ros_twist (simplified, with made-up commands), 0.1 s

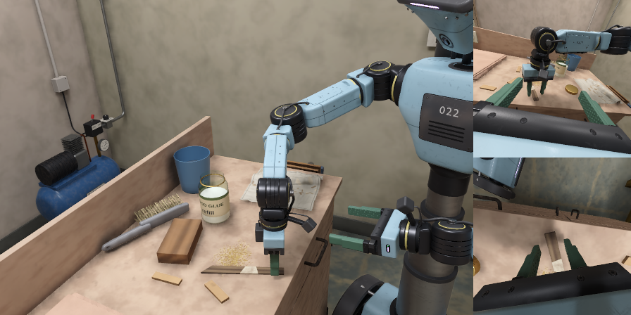R 561 -184 30, 0 0 -100, 74 67 0, 46. L 478 -46 175, 24 -96 -15, -97 -25 -1, 110. Camera 1106 326 712, -58 -67 -45, -73 68 -6

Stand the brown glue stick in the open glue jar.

right_twist: {linear: {x: -0.015, y: 0.011, z: -0.024}, angular: {x: 0.00, y: 0.00, z: 0.00}}
right_gripper: {position: 0.046}
left_twist: {linear: {x: 0.000, y: 0.000, z: 0.000}, angular: {x: 0.00, y: 0.00, z: 0.00}}
left_gripper: {position: 0.110}
